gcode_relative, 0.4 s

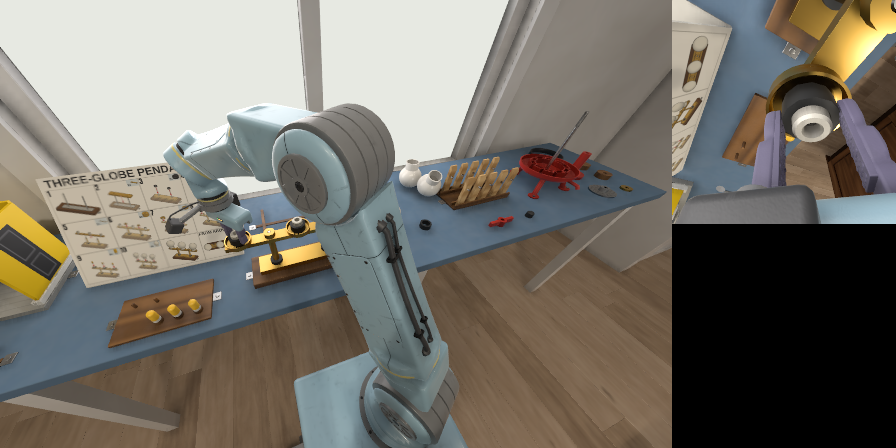R 469 280 1032, 0 0 -100, -75 -66 0, 37. Base. Camera 18 158 1429, 69 -23 -69, -32 -95 0

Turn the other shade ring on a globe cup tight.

G91 G1 X3.1 Y-14.3 Z-0.3 A0.0 B0.0 C-46.8 S17.7
